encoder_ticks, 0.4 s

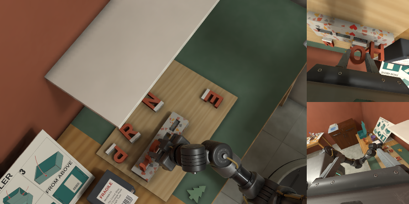R joints 111 28 -39 131 -65 16 -37, 320 8 590, 10 89 -44, 99 -14 -5, 110. L joints 24 -2 2 106 45 -87 -46, 627 323 101, 67 2 -74, -4 100 -1, 43. Torso joints 747. Base. Camera 278 656 1634, 28 -28 -92, -80 -60 -6
3309,2363,1605,3534,1307,2225,1625,110,2317,2030,2074,3260,2564,1056,1523,43,747,0,0,2048

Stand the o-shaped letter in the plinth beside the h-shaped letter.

3309,2363,1606,3534,1307,2225,1625,110,2314,2013,2091,3253,2555,1072,1508,30,747,0,0,2048
